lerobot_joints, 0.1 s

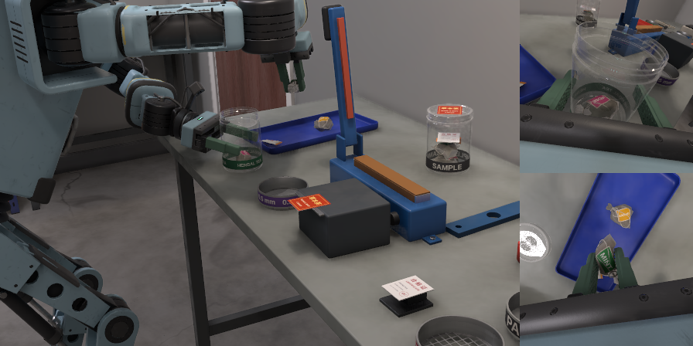R joints 119 40 -90 98 -100 79 22, 581 -183 127, 24 6 -97, 59 -80 10, 24. L joints 82 -1 -101 99 -24 -48 -97, 389 -258 54, 53 -82 -21, -84 -54 1, 81. Torso joints 380. Base. Camera -311 -1431 527, 49 79 -37, 83 -55 -6
{"right_j1.pos": 118.6, "right_j2.pos": 39.8, "right_j3.pos": -90.0, "right_j4.pos": 98.2, "right_j5.pos": -100.4, "right_j6.pos": 79.4, "right_j7.pos": 22.1, "right_grip.pos": 22, "left_j1.pos": 82.3, "left_j2.pos": -1.2, "left_j3.pos": -100.5, "left_j4.pos": 98.8, "left_j5.pos": -23.5, "left_j6.pos": -47.6, "left_j7.pos": -97.3, "left_grip.pos": 73, "t1.pos": 380.4, "forward.pos": 0.0, "left.pos": 0.0, "turn_left.pos": 0.0}

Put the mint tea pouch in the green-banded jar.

{"right_j1.pos": 121.2, "right_j2.pos": 44.7, "right_j3.pos": -90.3, "right_j4.pos": 107.1, "right_j5.pos": -95.4, "right_j6.pos": 83.7, "right_j7.pos": 18.4, "right_grip.pos": 22, "left_j1.pos": 82.5, "left_j2.pos": -1.3, "left_j3.pos": -100.6, "left_j4.pos": 98.9, "left_j5.pos": -23.3, "left_j6.pos": -47.8, "left_j7.pos": -97.6, "left_grip.pos": 68, "t1.pos": 378.9, "forward.pos": 0.0, "left.pos": -0.1, "turn_left.pos": 0.0}
